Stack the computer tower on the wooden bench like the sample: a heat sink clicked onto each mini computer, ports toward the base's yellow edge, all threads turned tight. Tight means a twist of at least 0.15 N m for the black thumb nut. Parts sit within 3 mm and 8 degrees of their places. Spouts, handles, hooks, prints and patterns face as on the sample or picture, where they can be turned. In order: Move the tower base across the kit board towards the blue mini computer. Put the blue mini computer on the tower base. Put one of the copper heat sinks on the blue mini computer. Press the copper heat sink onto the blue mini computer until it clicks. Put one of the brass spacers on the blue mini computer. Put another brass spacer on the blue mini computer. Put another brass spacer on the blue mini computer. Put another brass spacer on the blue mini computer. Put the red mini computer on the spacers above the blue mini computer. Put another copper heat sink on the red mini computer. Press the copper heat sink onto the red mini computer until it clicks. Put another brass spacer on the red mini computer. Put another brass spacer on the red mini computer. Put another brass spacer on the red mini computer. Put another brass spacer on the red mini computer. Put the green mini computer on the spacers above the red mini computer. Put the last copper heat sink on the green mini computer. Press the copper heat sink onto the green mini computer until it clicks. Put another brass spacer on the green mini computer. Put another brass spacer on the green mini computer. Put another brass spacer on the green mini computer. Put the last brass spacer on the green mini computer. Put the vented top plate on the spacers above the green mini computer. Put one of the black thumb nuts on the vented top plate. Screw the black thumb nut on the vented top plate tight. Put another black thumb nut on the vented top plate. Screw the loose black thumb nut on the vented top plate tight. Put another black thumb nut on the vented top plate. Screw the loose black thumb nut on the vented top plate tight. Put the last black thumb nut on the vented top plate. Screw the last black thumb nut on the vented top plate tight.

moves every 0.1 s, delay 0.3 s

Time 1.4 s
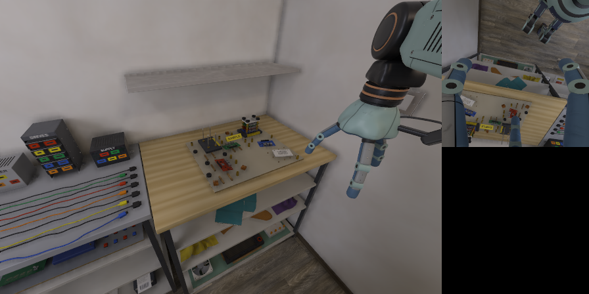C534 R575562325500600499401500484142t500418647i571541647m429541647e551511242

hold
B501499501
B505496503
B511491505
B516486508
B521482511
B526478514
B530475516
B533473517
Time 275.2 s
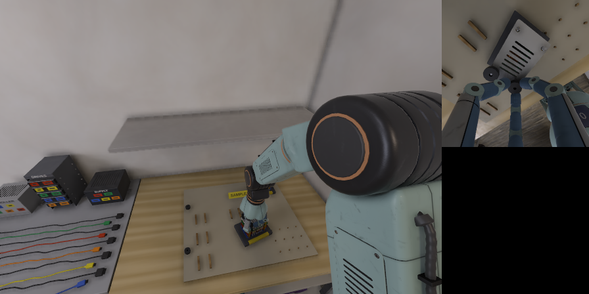C534 R534652345500600500542500409019t500482647i515508646m485509647e545523290

Rt500504498i496499498m503495498
Rt500502499i498499499m502498499
R500499500t500501500i500499500m501500500
R500498500500487500500t500498500i502501500m499501500
R500497500500463500500t500496500i503502500m497502500
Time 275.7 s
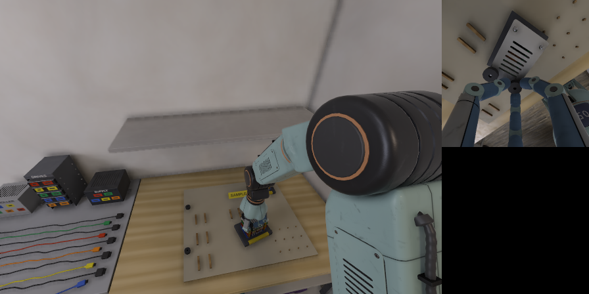C534 R534652345500600500542500409019t500482647i515509646m485509647e545523289

R500496500500447499500
R500497500500442499500i502501500
R500498500500441500500
R500499500500440500500
R500500500500441500500
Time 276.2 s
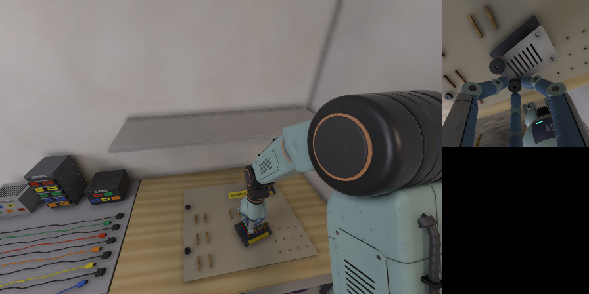C534 R534651345501600500585500447026t500478647i518510647m482511647e545523289

R500500500500440500500
R500500500500441500500
R500500500500441500500
R500500500500441499500
R500500500500441499500
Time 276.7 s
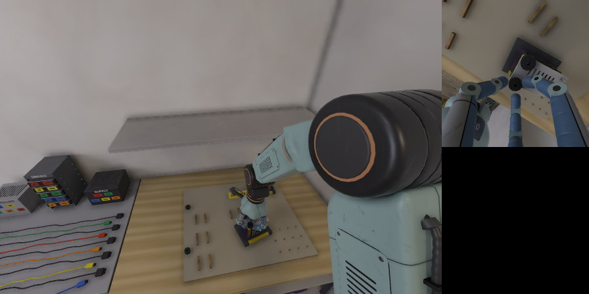C534 R534651345500600500584500554027t500478647i519511647m481511647e545523288

R500500500500441500500
R500500500500440500500
R500500500500440500500
R500500500500440499500
R500500500500440499500
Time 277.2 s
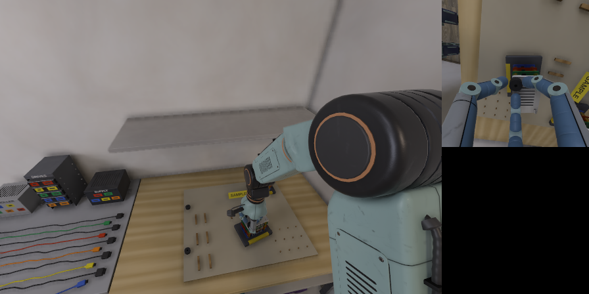C534 R534651345500600500488500599027t500478647i519511647m481511647e545523288

R500500500500441500500
R500500500500441500500
R500500500500441499500
R500500500500441499500
R500500500500440500500
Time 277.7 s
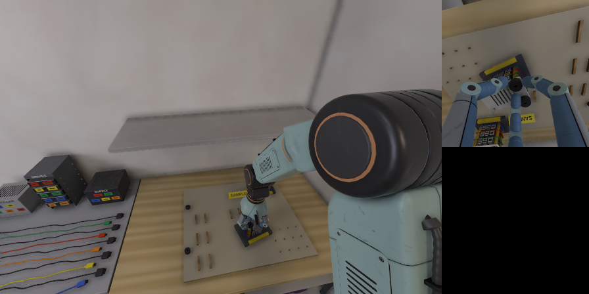C534 R534651345500600500405500531027t500478647i519511647m481511647e545523288

R500501500500442500500
R500502500500442499500
R500503500500442499500
R500504501500440500500
R500503500500454500500
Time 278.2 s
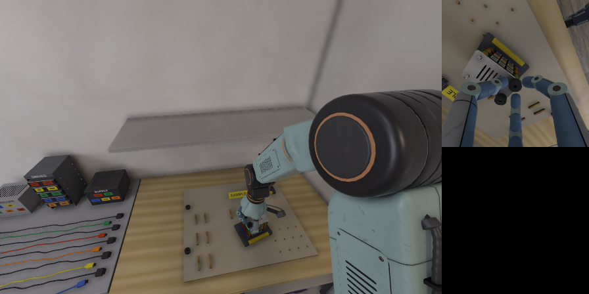C534 R534651345500600500430500428027t500478647i519511647m481511647e545523289

R500501500500478500500
hold
hold
R500501500500525500500t500506500i495498500m505496500
R500501500500550500500
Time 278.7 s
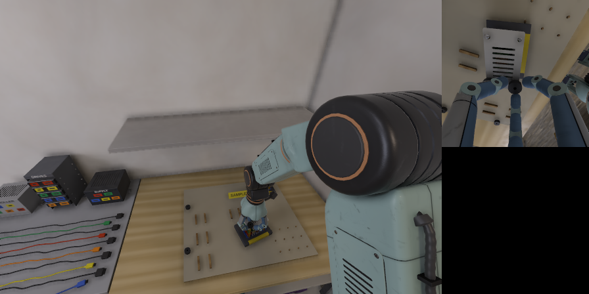C534 R534652345500600500499500400027t500478647i519511647m481511647e545523290

R500501500500558500500t500506500i495497500m506496499
R500500500500558500500t500501500i499499500m502498499
R500500500500559501500t500504498i495497497m506495496
R500500500500559501500t500506497i492496496m509493495
R500500500500559500500
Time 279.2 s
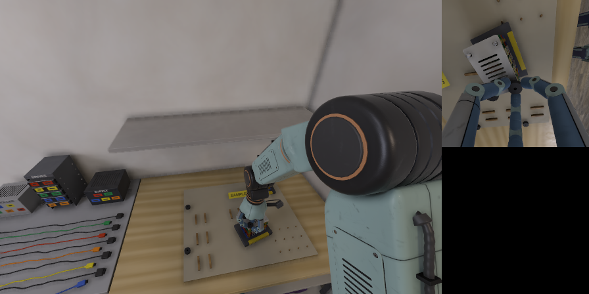C534 R534652345500600500434500424020t500483647i516509647m485510648e545523290

R500500500500560500500m508494496
R500500500500559500500
R501500500500559500500m507494496
R501500500500560501500m507493496
R500500500500558501500
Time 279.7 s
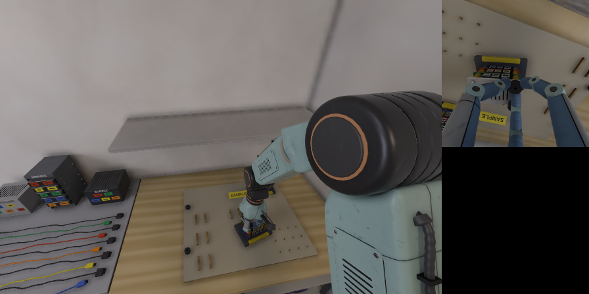C534 R534653345500600500404500526018t500483647i515509647m486510647e545523290

R500500500500558500500
R501500500500559500500
R501500500500560501500
R500500500500558501500
R500500500500559500500
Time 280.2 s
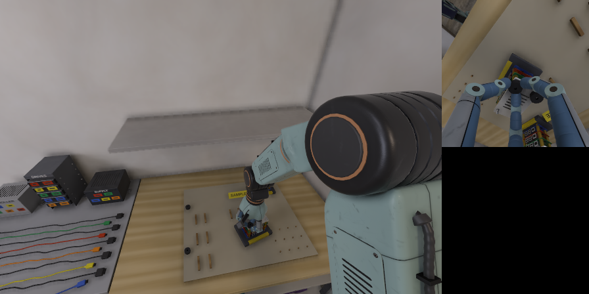C534 R534653345501600500483500599018t500483647i515509647m486510647e545524290

R500500500500560500500
R500499500500560501500
R500499500500560501500
R500500500500559500500
R500500500500558500500i492497496m506493496
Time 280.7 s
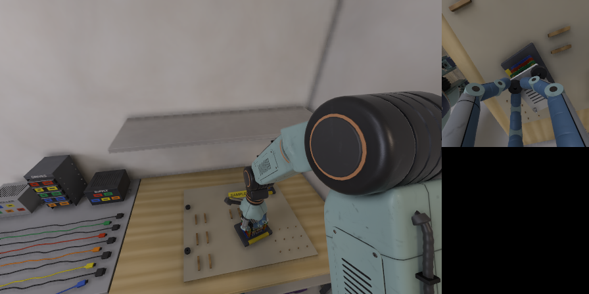C534 R534653345500600500581500559018t500483647i515508647m486509647e545524290

R500499500500559500500
R500499500500559500500
R500500500500558500500
R500500500500555500500
R500499500500534500500
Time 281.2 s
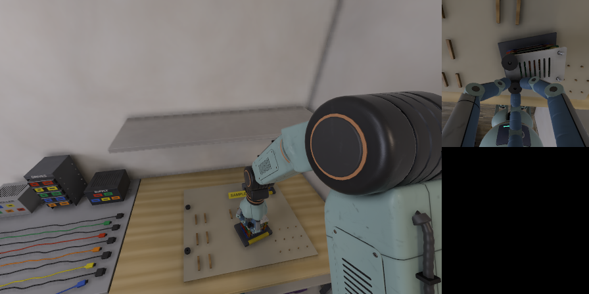C534 R534653345500600500587500451018t500483647i515509646m485509647e545524290

hold
hold
hold
hold
hold
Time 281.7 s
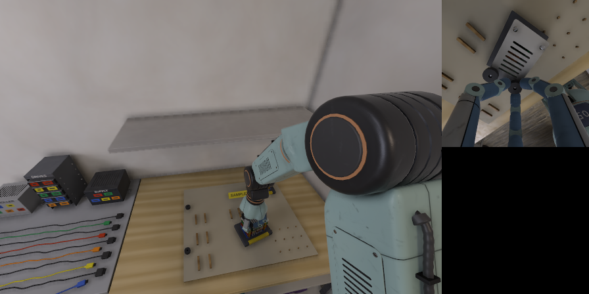C534 R534653345500600500542500409018t500483647i514509646m485509647e545524290

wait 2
R500498500t500503499i497498499m503497499
R500498500500497500500t500499500i499500500m501500500
R500497500500476500500t500498500i502501500m498501500
R500496500500453500500t500496499i503502499m497502499
R500496500501442500500i503502499m497502499
R500498500500441500500i502501500
R500499500500441499500t500499500
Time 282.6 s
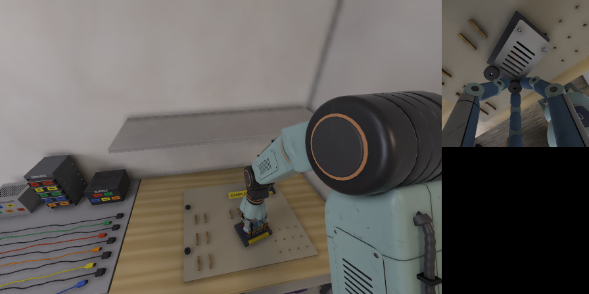C534 R534652345500600500563500423022t500481647i516510647m483510647e545523289

R500499500500441500500i501500500m499500500
R500500500500441500500i501500500
R500500500500442500500
R500500500500441500500
R500500500500441500500
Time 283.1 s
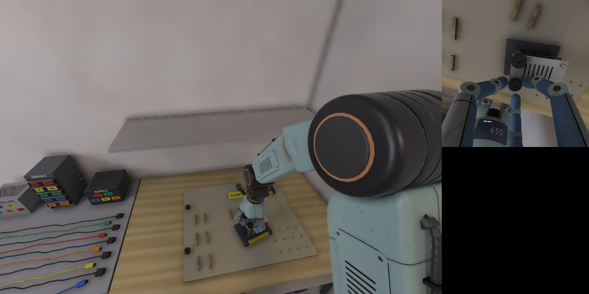C534 R534651345500600500597500524028t500478646i519511646m481511647e545523289

R500500500500442499500
R500500500500440499500
R500500500500441500500
R500500500500441500500
R500500501500441500500
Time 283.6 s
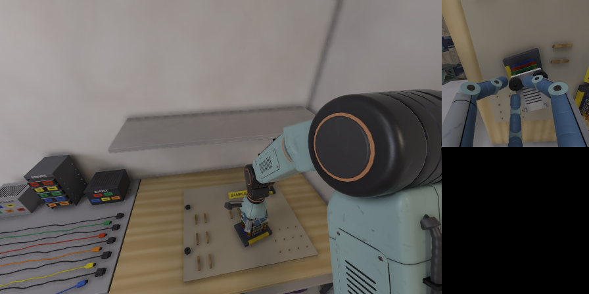C534 R534651345500600500521500598028t500478646i519511646m481511647e545523289

R500500500500442499500
R500500500500442499500
R500500500500442500500
R500500500500441500500
R500500500500441499500
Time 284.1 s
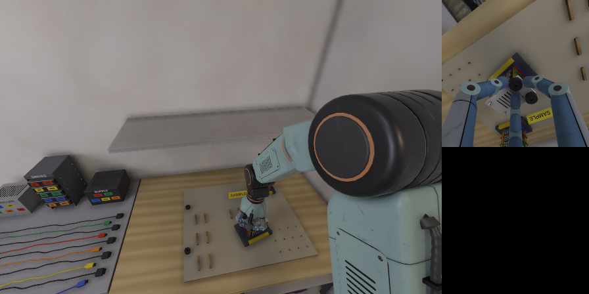C534 R534651345500600500421500561028t500478646i519511646m481511647e545523289

R500500500500440499500
R500500500500441500500
R500501500500441500500
R500503500500441500500
R500504500500441500500
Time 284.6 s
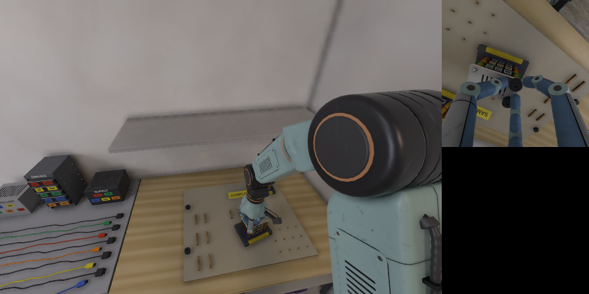C534 R534651345500600500411500455028t500478646i519511646m481511647e545523289

R500503500501445500500
R500502500501467500500
R500500500500488499500
R500500500
hold
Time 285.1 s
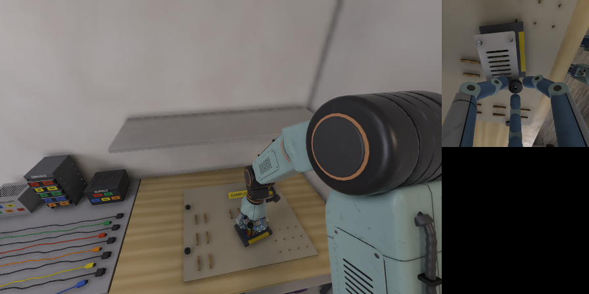C534 R534652345500600500495500400028t500478646i519511646m481511647e545523289

hold
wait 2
R500501499
hold
R500500500
hold
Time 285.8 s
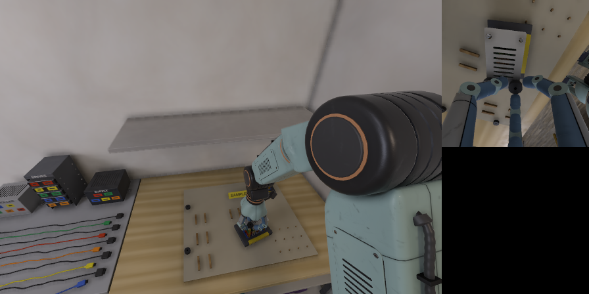C534 R534652345501600500499500400028t500478646i519511646m481511647e545523290

hold
R500500500500525501500t500504500i496498500m505497500
R500500500500550501500
R500501500500558500500t500504500i496498500m505497500
R500501500500559500500t500504500i496498500m501499499
R500500500500560500500t500499500i496498500m500499499
R500500500500558501500t500502499i496499498m504497498
